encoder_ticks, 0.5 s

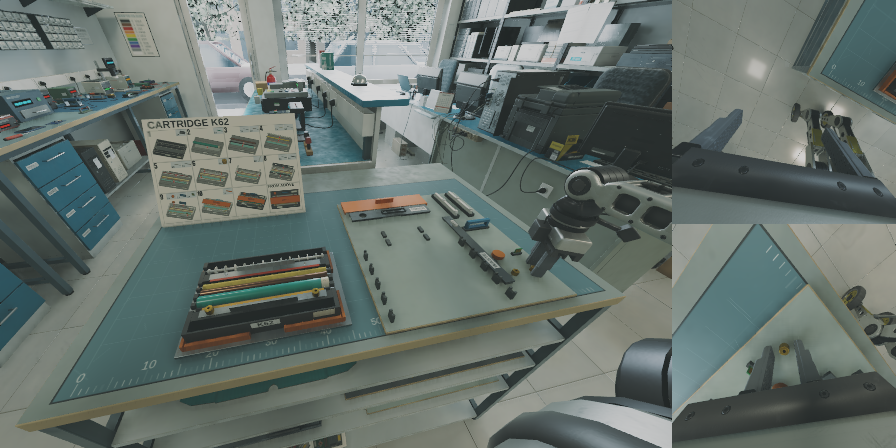R joints 122 107 -123 88 81 -88 117, 267 -612 25, 0 0 -100, -72 69 0, 29. L joints 2 112 10 113 115 -92 25, 333 391 220, 0 0 -100, 0 -100 0, 110. Torso joints 421. Base. Head -25 37. Camera 119 -37 428, 72 -34 -60, -42 -91 0
3440,3264,647,3047,2968,1050,3385,29,2071,3324,2163,3336,3357,1002,2335,110,421,0,0,2048,1763,2468

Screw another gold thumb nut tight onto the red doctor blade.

3441,3265,660,3046,2973,1038,3380,0,2072,3323,2163,3336,3357,1002,2335,110,421,0,0,2048,1763,2468
